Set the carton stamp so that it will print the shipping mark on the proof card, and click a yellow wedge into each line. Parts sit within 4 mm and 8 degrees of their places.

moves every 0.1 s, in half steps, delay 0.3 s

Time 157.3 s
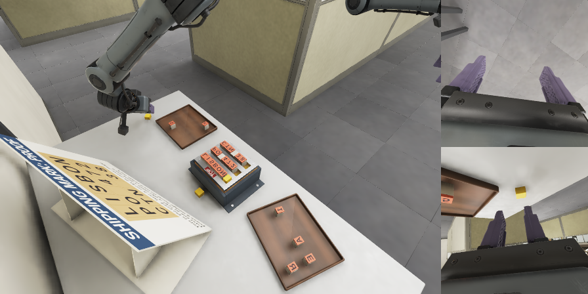C548 R427628412505573569400500507033e483524362 L666590402500600500549500587094e627557480

hold
hold
hold
R502512498
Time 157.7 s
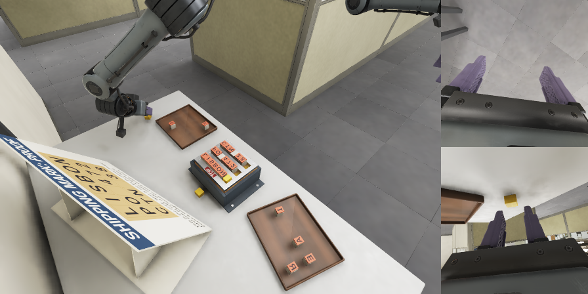C548 R424633416507570571401500510033e478531370 L666590402500600500549500587094e627557480

R504524499500498500500
R504524501
R500518498500498500466
R498510498
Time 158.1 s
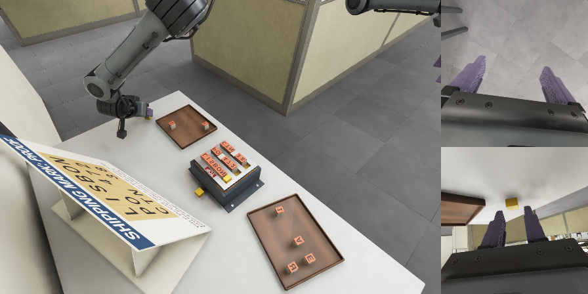C548 R424635415507571570400500510033e478532371 L666590402500600500549500587094e627557480

hold
hold
R500500500
hold
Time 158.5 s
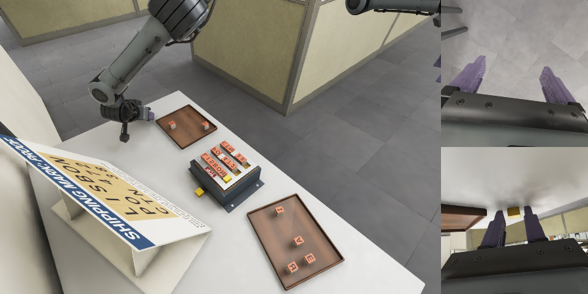C548 R425638415506571571400500509033e478534373 L666590402500600500549500587094e627557480

R500496498498500500500
R507482489492500500500
R514466474483500502500
R531466445467500503500
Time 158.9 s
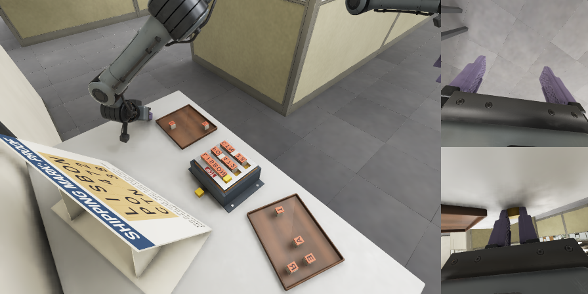C548 R425638415506571570400500509018e478534373 L666590402500600500549500587094e627557480

R544476424450500503500
R550488413441500505500
R553498412441502505500
R555502410440502503500
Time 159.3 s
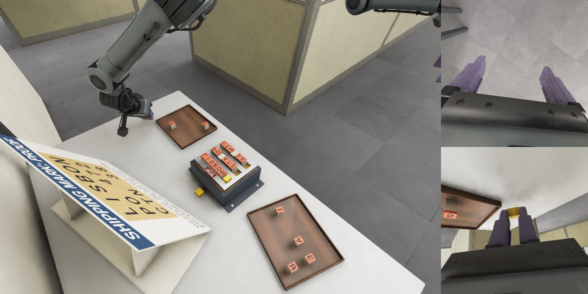C548 R430632406505583555400500508018e482525362 L666590402500600500549500587094e627557480

R553502410439500505500
R553504410439500505500
R553504410438500504500
R553504410438500504500
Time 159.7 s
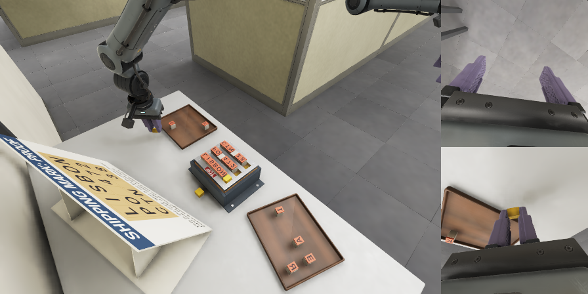C548 R441631386501599512400500509018e487510354 L666590402500600500549500587094e627557480

R551504409439500505500
R551508409439500505500e501552513
R550512415442500503500
R542518432452500503500
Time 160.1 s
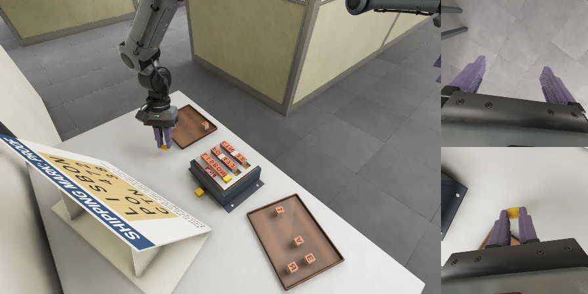C548 R453632366497594466400500509018e487509353 L666590402500600500549500587094e627557480

R527524453467500503500
R516526475482500500500
R506522491492500500515
R500512498
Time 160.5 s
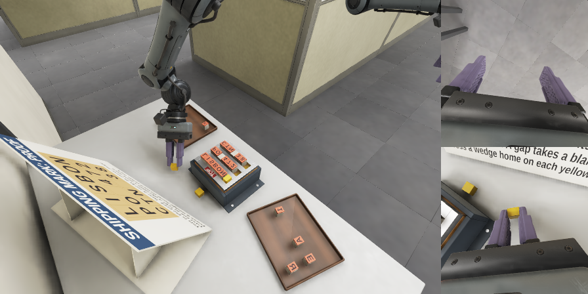C548 R462635349494575434400500509018e488520356 L666590402500600500549500587094e627557480

hold
hold
hold
hold
